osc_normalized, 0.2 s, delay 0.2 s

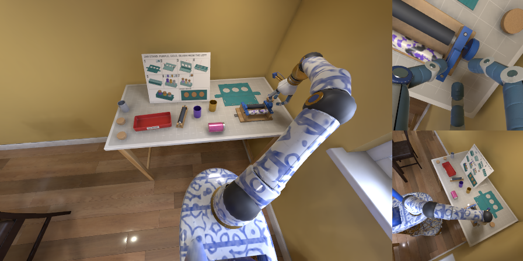R 555 -364 124, 20 1 -98, 1 -100 -1, 32, tips 0 -24 147, 21 12 146, -21 12 147. Base. Camera 12 145 644, 57 -5 -82, -9 -100 0

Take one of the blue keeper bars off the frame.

[0.014, 0.006, -0.120, 0.006, 0.003, -0.003, 0.55, 0.000, 0.000, 0.000, 0.000, 0.000, 0.000, 0.000, 0.000, 0.000, 0.000, 0.000, 0.000]
